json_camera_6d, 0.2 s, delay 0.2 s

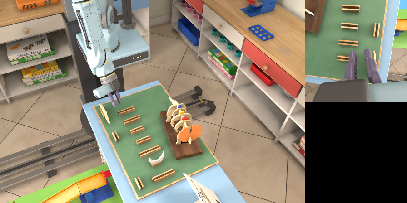R -140 -1 1216, 35 88 31, -75 46 -48, 16. Camera 1021, 0 -68 -73
{"arm": {"position": [-0.140, -0.001, 1.216], "rotation": [0.569, 0.067, -0.819, -0.746, 0.462, -0.480], "gripper": 0.016}}

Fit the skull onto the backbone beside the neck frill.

{"arm": {"position": [-0.204, -0.012, 1.259], "rotation": [0.375, 0.118, -0.920, -0.887, 0.333, -0.319], "gripper": 0.016}}
